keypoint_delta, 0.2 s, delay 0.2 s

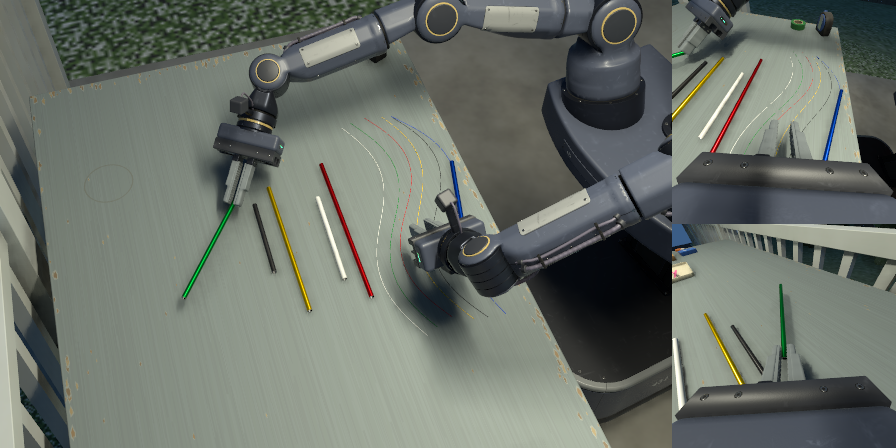R -195 1156 919, -28 50 -82, -95 0 32, 8. L 126 1132 832, -33 59 73, 91 0 42, 16. Camera 1196, -1 80 60, 100 2 0

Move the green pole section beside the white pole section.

R502499501501499501509499497 L500500500
